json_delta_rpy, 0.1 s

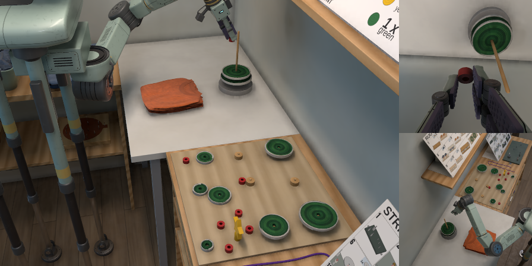R 716 215 1082, 46 7 -89, -17 99 -1, 19. Base. Camera 450 -1233 1728, 8 80 -60, 99 -10 0

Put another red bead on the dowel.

{"arm": {"position": {"x": 8.1, "y": 18.0, "z": 5.4}, "grip": 0.08}}
